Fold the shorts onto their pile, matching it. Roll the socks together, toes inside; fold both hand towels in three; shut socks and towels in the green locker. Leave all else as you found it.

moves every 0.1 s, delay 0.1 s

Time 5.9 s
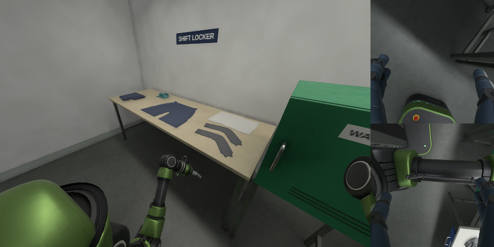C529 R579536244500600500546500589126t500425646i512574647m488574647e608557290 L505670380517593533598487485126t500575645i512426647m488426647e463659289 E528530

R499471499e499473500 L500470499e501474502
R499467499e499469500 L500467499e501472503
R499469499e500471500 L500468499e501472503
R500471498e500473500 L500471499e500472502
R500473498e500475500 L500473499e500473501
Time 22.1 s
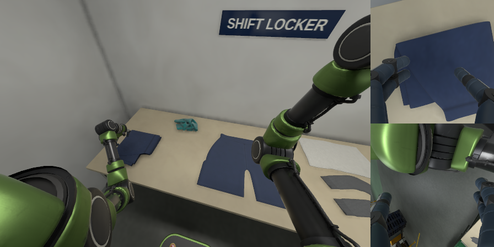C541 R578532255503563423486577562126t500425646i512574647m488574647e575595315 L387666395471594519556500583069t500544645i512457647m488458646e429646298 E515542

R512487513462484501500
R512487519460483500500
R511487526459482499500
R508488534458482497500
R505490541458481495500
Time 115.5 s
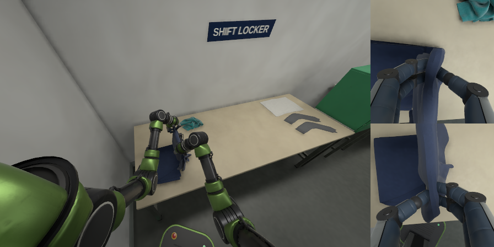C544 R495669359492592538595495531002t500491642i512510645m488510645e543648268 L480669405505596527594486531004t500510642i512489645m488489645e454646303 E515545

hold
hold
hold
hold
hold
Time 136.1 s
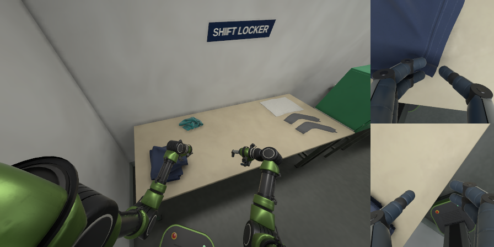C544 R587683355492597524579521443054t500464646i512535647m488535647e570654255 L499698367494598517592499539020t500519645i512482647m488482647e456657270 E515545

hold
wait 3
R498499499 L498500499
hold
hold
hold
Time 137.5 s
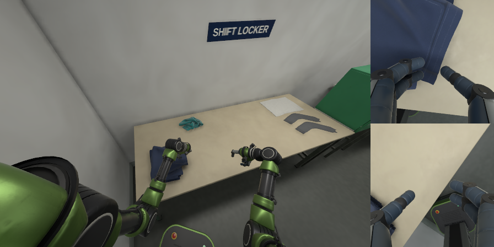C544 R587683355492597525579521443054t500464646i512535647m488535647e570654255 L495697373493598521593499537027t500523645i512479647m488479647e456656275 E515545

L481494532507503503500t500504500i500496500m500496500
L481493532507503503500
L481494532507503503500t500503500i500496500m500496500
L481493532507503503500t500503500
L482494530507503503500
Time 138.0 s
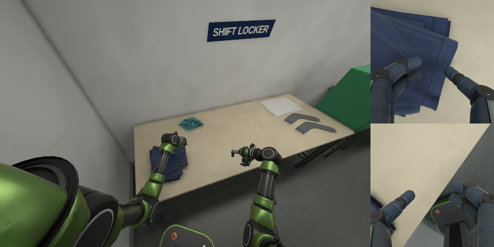C544 R587683354492597525579521443054t500464646i512535647m488535647e570654255 L487695387490595531594499533037t500527645i512474647m488474647e456654282 E515545

L487495521
L493497510503501501500
hold
hold
L500499499
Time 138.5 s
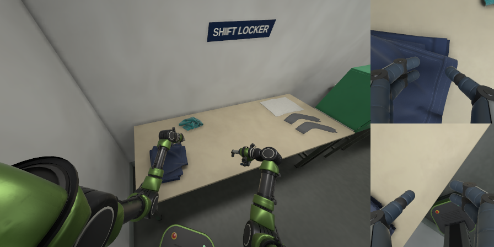C544 R587683354492597524579521443054t500464646i512535647m488535647e570654254 L483693394489593536595500531040t500529645i512472647m488472647e456654284 E515545

hold
L502505500497501499500t500498500i500502500m500502500
L505513501492502498500t500494499i500505499m500506499
L507521502488503497500t500499500i500501500m500502500
L508525502485504496500t500492498i500507498m500507498
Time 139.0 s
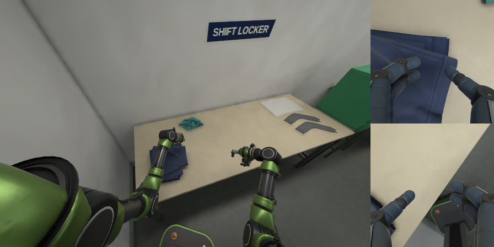C544 R587683355492597525579521443054t500464646i512535647m488535647e570654255 L484696395490594531595500530033t500526645i512475646m488475647e457652288 E515545

L509526503484504496500t500498500i500503500m500503500
L510526503484505496500t500495499i500504499m500504499
L509526503484505496500t500490497i500508498m500509498
L508525502484505496500t500500501i500500501m500500501
L506522501487503496500t500493498i500506499m500506499
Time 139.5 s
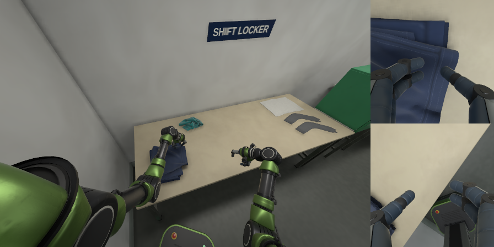C544 R587683354492597524579521443054t500464646i512535647m488535647e570654254 L488707395497600510597501523017t500517643i512482645m488483645e458646302 E515545

L505520500t500503502i500499501m500498501
L503517499t500497499i500503499m500503499
L501515499t500504502i500498501m500497501
L500511498
hold
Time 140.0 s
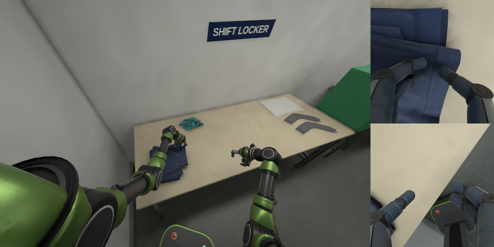C544 R587683354492597524579521443054t500464646i512535647m488535647e570654254 L490716396500600500598500521018t500518644i512483646m488483646e459642308 E515545

L500502499
hold
hold
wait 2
L499500499
hold
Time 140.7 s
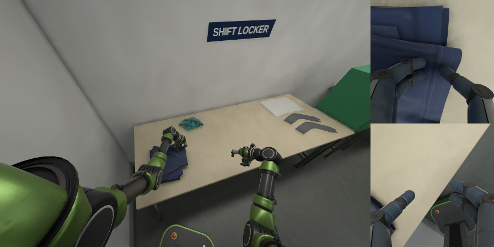C544 R587683354492597524579521443054t500464646i512535647m488535647e570654254 L490717396500600501598500521021t500520645i512482646m488481646e459642308 E515545

L500501499
L500501499
L500502499
hold
L500501499
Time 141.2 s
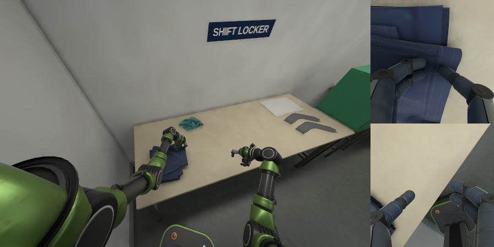C544 R587683354492597524579521443054t500464646i512535647m488535647e570654254 L490718396500600501598500521021t500520645i512482646m488481646e459642308 E515545

L500501499
L500502499
Li500499501
L499502499500501500500
L500499499500500500500
hold
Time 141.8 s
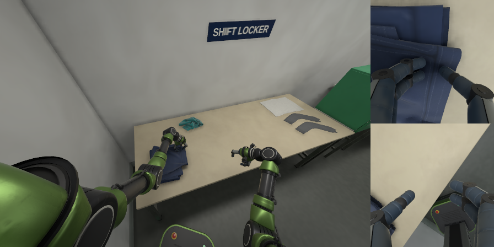C544 R587683354492597525579521443054t500464646i512535647m488535647e570654254 L490718396500600501598500521021t500520645i512482646m488481646e459642309 E515545

Li500498501m500499501
hold
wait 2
L497500501t500501501
L495500504i500499500
L494500506499499500500
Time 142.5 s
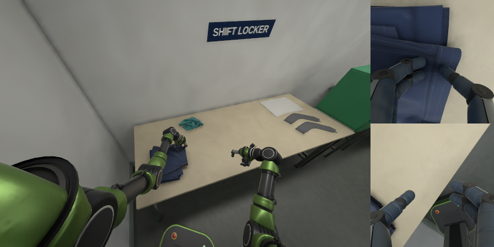C544 R587683354492597525579521443054t500464646i512535647m488535647e570654254 L489718396500600500598500521022t500520646i512481647m488481647e459642309 E515545

L494500507499498500500m500499500
L494500507
L494500507500498500500
L493500507501498500500
L493500506t500500499
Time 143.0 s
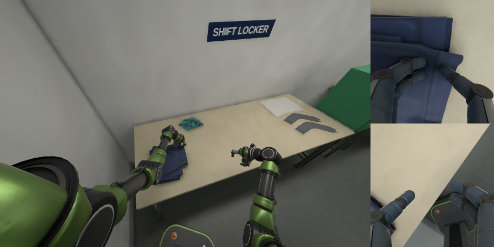C544 R587683354492597524579521443054t500464646i512535647m488535647e570654254 L487718399500600499597500524023t500521646i512481647m488481647e458639313 E515545

L493500506500498500500t500499499
L494500507500498500500
L494500507500498500500
L494500506500498500500m500499500
L495500504t500499500
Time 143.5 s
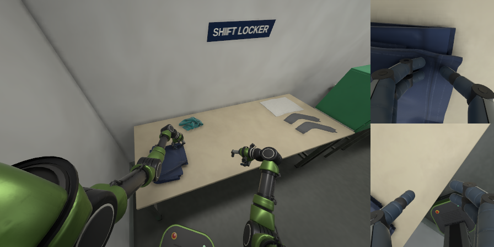C544 R587683354492597525579521443054t500464646i512535647m488535647e570654254 L485718402500600499596500526023t500521645i512481647m488481647e458637316 E515545

hold
hold
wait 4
L498500502500499500500
L496500504
L494500506t500499501
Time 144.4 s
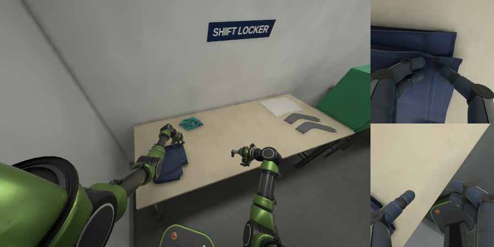C544 R587683354492597525579521443054t500464646i512535647m488535647e570654254 L484718404500600499596500527022t500520645i512481647m488480647e457636317 E515545

L493500507501499500500
L493500507501498500500m500501500
L493500507
L493500507500498501500i500501500
L493500507500498501500
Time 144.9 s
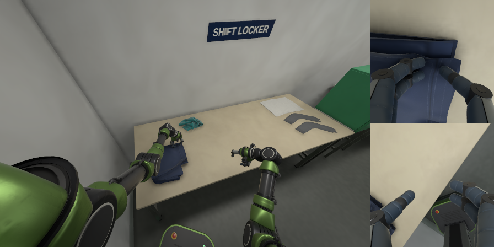C544 R587683354492597525579521443054t500464646i512535647m488535647e570654255 L482718407501600500596499529021t500519646i512481647m488481646e456633321 E515545

L494500507
L494500507
L496496505501499500500t500501499i500499500
L497491502m500499500
L499487500
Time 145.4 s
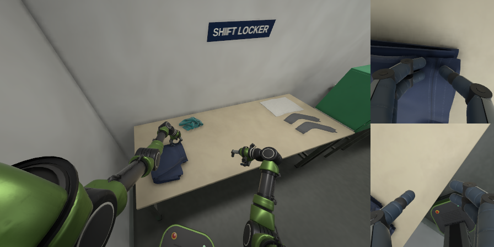C544 R587683354492597524579521443054t500464646i512535647m488535647e570654254 L480717410500600500595500531021t500519645i512481647m488482646e456630323 E515545

L501483498501500501500t500503500i500497500m500497500
L508476498505499502500i500498500
L515470496510498503500t500504500i500496500m500496500
L522464496514496504500
L524462495516496504500t500504500i500496500m500496500
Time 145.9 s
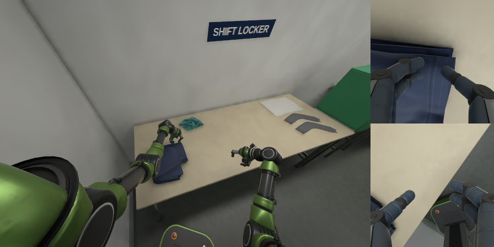C544 R587683354492597524579521443054t500464646i512535647m488535647e570654254 L482709409498600507595500532028t500523645i512478647m488478647e458639313 E515545

L525462496516496504500i500497500
L524463496516496504500t500504500i500496500m500496500
L524463497516496504500
L523465496515497504500
L516474497511498503500
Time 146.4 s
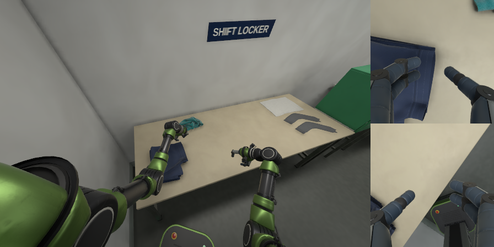C544 R587683354492597524579521443054t500464646i512535647m488535647e570654254 L492693409491595529593497538038t500528645i512473647m488473647e462646301 E515545

Li500499500
hold
hold
hold
B500499500
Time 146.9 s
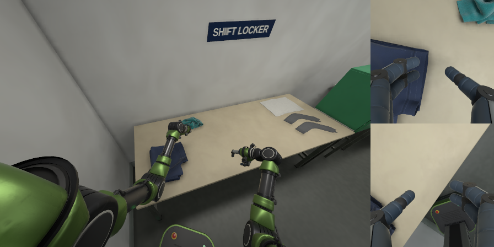C544 R587683354492597524579521443054t500464646i512535647m488535647e570654254 L495688409488593536592497539039t500529645i512472647m488472647e462647299 E515545

B501497501
B502494502
B504490502
B505486503
B506482504
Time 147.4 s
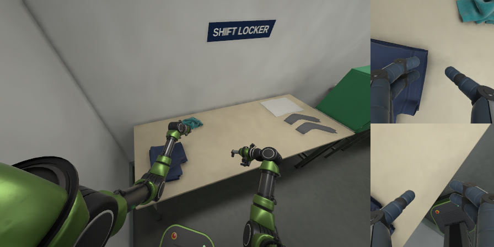C544 R587683354492597525579521443054t500464646i512535647m488535647e571654255 L496688409489593536592496539039t500529645i512472647m488472647e464647299 E515545

B507479505
B509476505
B510473506
B511469507
B512466508
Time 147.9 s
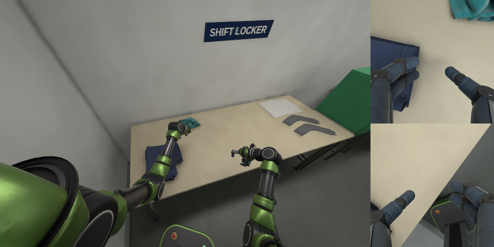C544 R587683354492597524579521443054t500464646i512535647m488535647e572654255 L495688409489593536592496539039t500529645i512472647m488472647e464647299 E515545

B513463508
B514460509
B515457510
B516454511
B517451511
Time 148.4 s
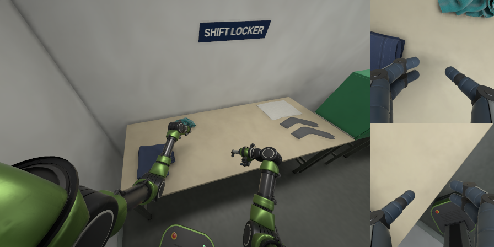C544 R587683354492597524579521443054t500464646i512535647m488535647e572654255 L495688409489593536592496539039t500529645i512472647m488472647e465647299 E515545

B519448512
B520446512
B520443513
B521441513
B522439514
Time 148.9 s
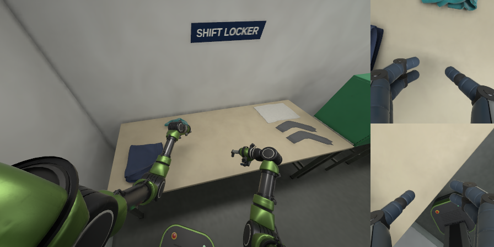C544 R587683354492597524579521443054t500464646i512535647m488535647e573654255 L495689409489593536592497539039t500529645i512472647m488472647e466647299 E515545

B523437514
B523435515
B524433515
B525432516
B525430516
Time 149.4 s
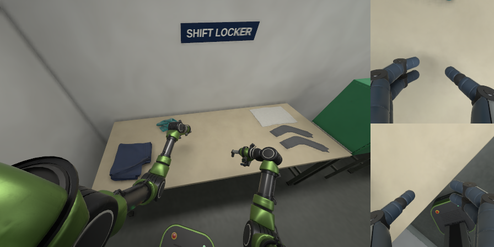C544 R587683354492597524579521443054t500464646i512535647m488535647e573654255 L495689409489593536592497539039t500529645i512472647m488472647e466647299 E515545

B526429516
B526427516
B527426517
B527425517
B527425517
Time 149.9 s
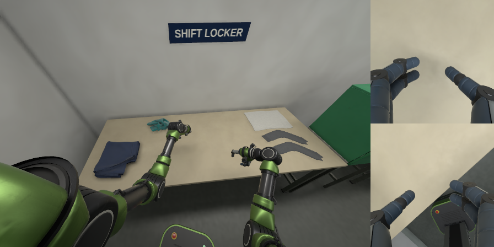C544 R587683354492597524579521443054t500464646i512535647m488535647e574654255 L495688409489593536592497539039t500529645i512472647m488472647e466647299 E515545

B527425517
B528424518
B528424518
B528424518
B527424517
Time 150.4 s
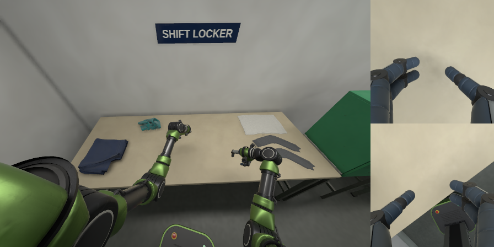C544 R587683354492597524579521443054t500464646i512535647m488535647e574654255 L495689409488593536592497539039t500529645i512472647m488472647e466647299 E515545

B527424517
B527425517
B527426517
B527426517
B527427517
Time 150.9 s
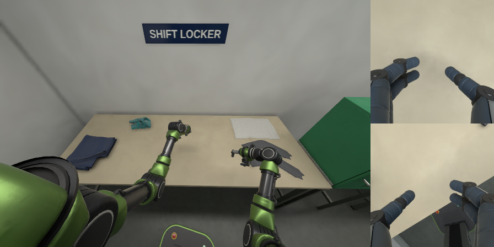C544 R587683354492597525579521443054t500464646i512535647m488535647e573654255 L495688409488593536592497539039t500529645i512472647m488472647e466647299 E515545

B526428516
B525430516
B525431516
B525432516
B523434515
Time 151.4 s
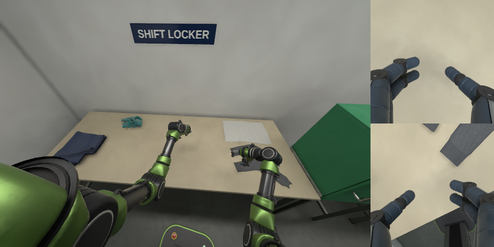C544 R587683354492597525579521443054t500464646i512535647m488535647e573654255 L495688409488593536592497539039t500529645i512472647m488472647e465647299 E515545

B522436514
B522438514
B522440514
B521443513
B520445512
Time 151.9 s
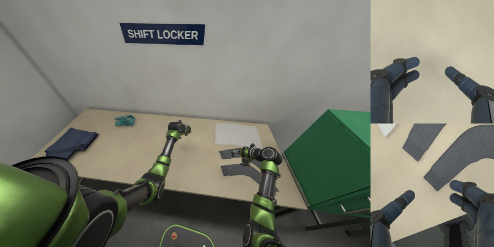C544 R587683354492597525579521443054t500464646i512535647m488535647e572654255 L495688409488593536592497539039t500529645i512472647m488472647e465647299 E515545

B519448512
B518450512
B516453511
B515456510
B514459509
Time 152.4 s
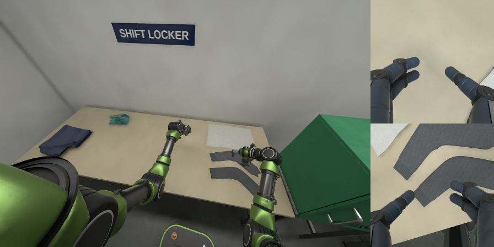C544 R587683354492597524579521443054t500464646i512535647m488535647e571654254 L495689409488593536592497539039t500529645i512472647m488472647e464647299 E515545

B514462508
B513465508
B512468507
B510471507
B508475506
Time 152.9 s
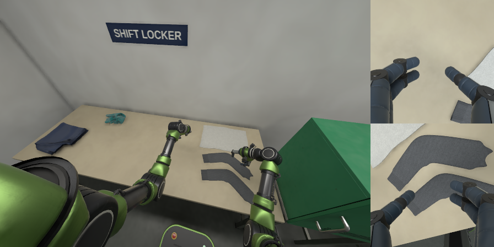C544 R587684354492597524579521443054t500464646i512535647m488535647e571654254 L495689409488593536592497539039t500529645i512472647m488472647e463647299 E515545

B507478505
B506482504
B506485503
B504489503
B503492502
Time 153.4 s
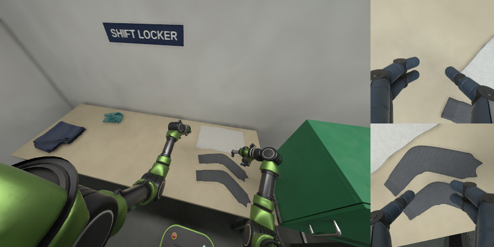C544 R587683354492597525579521443054t500464646i512535647m488535647e570654255 L495688409488593536592497539039t500529645i512472647m488472647e462647299 E515545

B501496501
hold
hold
hold
hold
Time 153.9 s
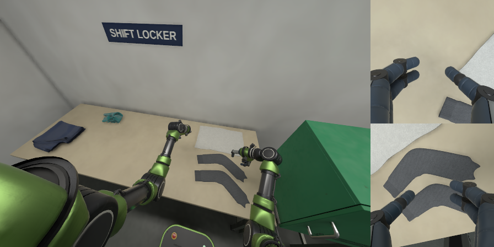C544 R587683354492597525579521443054t500464646i512535647m488535647e570654254 L495688409488593536592497539039t500529645i512472647m488472647e462647299 E515545

hold
hold
hold
hold
E498500
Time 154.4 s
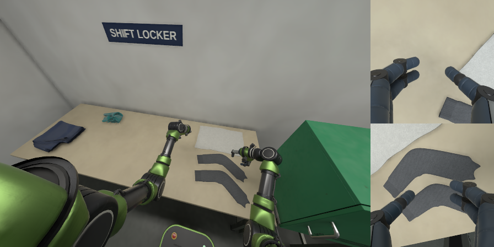C544 R587683354492597524579521443054t500464646i512535647m488535647e570654254 L495688409488593536592497539039t500529645i512472647m488472647e462647299 E515545

E481503
E455507
E430511
E423512
E439509
hold
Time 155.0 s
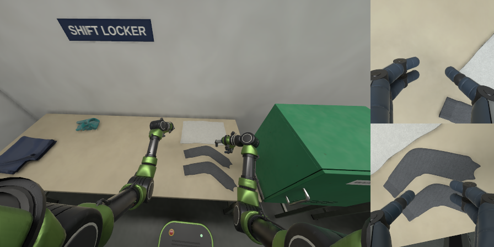C547 R552683373486597521591521465054t500464646i512535647m488535647e561653272 L449688402480593531579497561039t500529645i512472647m488472647e446646287 E500547

hold
hold
hold
hold
hold
R504507499499502499500t500501500i500499500m500499500 L511505496498503499500
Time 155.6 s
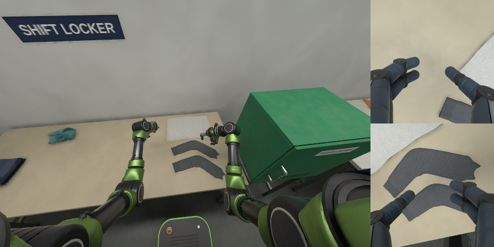C547 R539682377484597520594521473054t500464646i512535647m488535647e558653277 L435688397477593530573497568039t500529645i512472647m488472647e442646282 E495548

R508514499497503498500 L522511493495505498500
R511520499496504497500t500505499i500497499m500497499 L532516490493508497500
R512521499495505497500t500502500i500498500m500498500 L535518490493508496500
R512522499495505497500t500504500i500497500m500497500 L535518489493508496500
R512522498495505497500t500500501i500500501m500501500 L535518489493508496500
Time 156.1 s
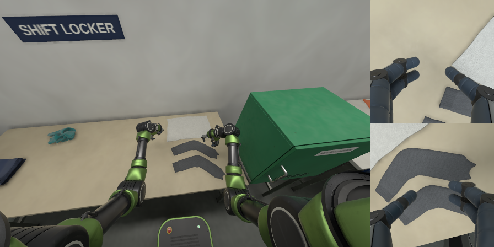C547 R543690377488598516593516467048t500467646i512533646m488532646e558653277 L446694394483596524579499561039t500529645i512472647m488472647e444646283 E495548

R512522498495505497500t500499500i500499500m500499500 L535517489492508496500
R512521498496505497500t500501500 L535518489492509496500
R512521499496505497500t500501500i500498500 L535518489492509496500
R512522499496505497500t500502500i500498500m500498500 L534518489493509496500
R512522499495505497500t500504499i500497500m500497500 L534518490493508496500
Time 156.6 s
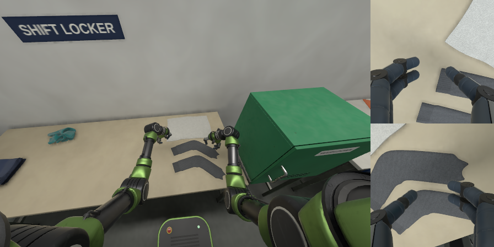C547 R549699377493599509591510460046t500468646i512531647m488531646e558652278 L461702389491599514586501551039t500529645i512472647m488472647e447644286 E495548

R512522499495505497500t500502500 L534518490493508496500
R511522499495505496500t500504499i500497499 L535518489492508496500
R511521499496505496500t500500501i500499500m500500501 L534518489492508496500
R510521499496505496500t500503500i500497500m500498500 L532517490493508496500
R509520498496505497500t500499500i500500501m500499500 L528517491493508496500
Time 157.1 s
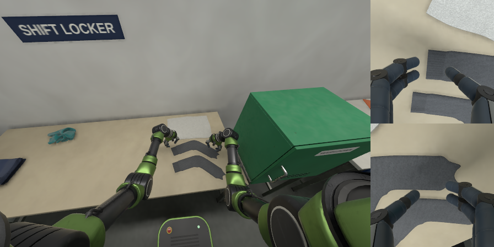C547 R554709377498600503588503453040t500472646i512528646m488529647e559651281 L476710385497600504591501540039t500529645i512472647m488472647e451641290 E495548

R507519498m500499500 L521516493495506497500
R505517498498502499500 L514515494
R502515499 L507515496
R501514499 L503514497
R500514499 L501514498
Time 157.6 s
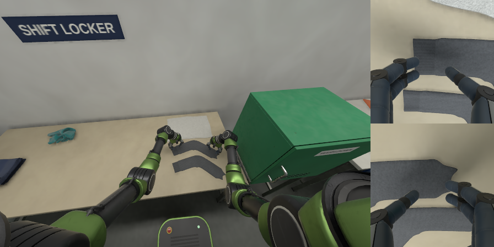C547 R556717376500600499586500450040t500471645i512528647m488528647e559651282 L482717383499600500594501535039t500529645i512472647m488472647e453638294 E495548

R500514499 L500513499
R499514499 L499514499
R499513499 L499513499
R499509499 L499509499
L499504499
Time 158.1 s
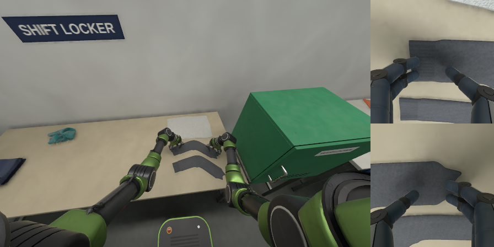C547 R556722376500600499586500450040t500471645i512528647m488528647e559650283 L482723383500600500594501535039t500529645i512472647m488472647e454636297 E495548

hold
hold
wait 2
R500500499 L500499499
R500501499 L500500499
R500502499 L500501499
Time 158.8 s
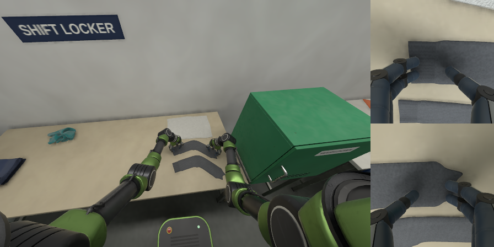C547 R556723376500600500586500450040t500471645i512528647m488528647e560650283 L482723384500600500593500535039t500529645i512472647m488472647e454636297 E495548

R500503499
R499503499
R499503499 L499501498
R499503499
R500503499
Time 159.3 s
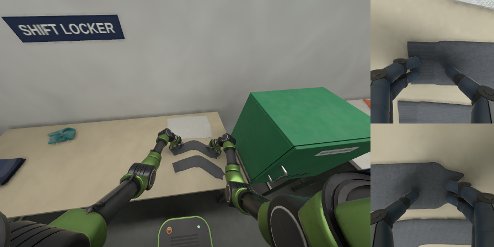C547 R556725376500600500586500450040t500471645i512528647m488528647e560650283 L482724383500600500594500535039t500529645i512472647m488472647e454635298 E495548

R500503499 L500500499
R500502499 L500500499
R499502499 L500501499
R499502499
R499502499i500500499 L499501498
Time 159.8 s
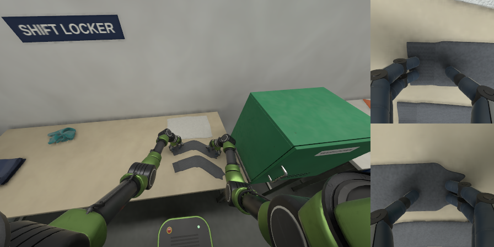C547 R556726376500600500586500450040t500471645i512528647m488528647e560650284 L482724384500600500593500535039t500529645i512472647m488472647e454635298 E495548

R500502499
L499501498
hold
L500501499
Rt500500501m500499500
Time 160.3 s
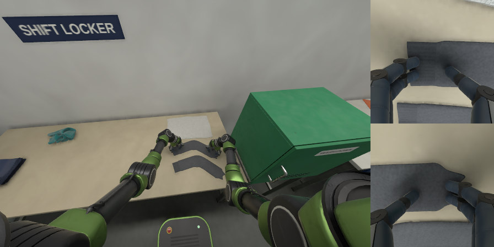C547 R556726377500600500586500450040t500471645i512528646m488528647e560650284 L482725384500600500593500536039t500529645i512472647m488472647e454635299 E495548

Rt500503500i500498500m500497500 L500501499t500499500i500502500m500501500
Rt500511497i500492499m500491498 Lt500493499i500506499m500506499
Rt500519494i500486497m500485496 L500501499t500487496i500511497m500510497
Rt500517494i500486496m500486496 Lt500485496i500512497m500512497
Rt500508499i500492499m500493499 L500500499t500491498i500507499m500508499
